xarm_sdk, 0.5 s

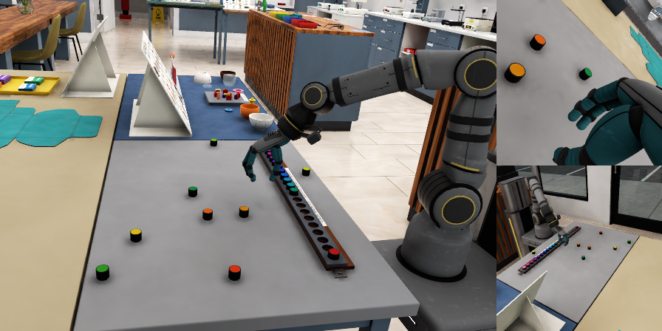R 405 -199 857, -1 0 -100, 97 -26 -1, 31, tips 12 18 104, 20 61 105, 6 61 105. Base. Camera 700 678 1280, -26 -88 -40, -97 25 7
arm.set_servo_cartesian([405.3, -199.2, 856.8, -179.4, 0.1, 75.2])
arm.set_gripper_position(323)
arm.move_thumb(12.4, 17.6, 104.3)
arm.move_index(20.0, 60.7, 105.4)
arm.move_middle(5.6, 60.8, 105.1)
base.move(0.0, 0.0, 0.0)

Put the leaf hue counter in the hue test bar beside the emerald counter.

arm.set_servo_cartesian([526.3, -221.4, 854.1, -180.0, 0.1, 75.3])
arm.set_gripper_position(321)
arm.move_thumb(12.5, 17.7, 104.3)
arm.move_index(20.2, 60.9, 105.4)
arm.move_middle(5.4, 61.5, 105.2)
base.move(-0.1, 0.0, 0.0)
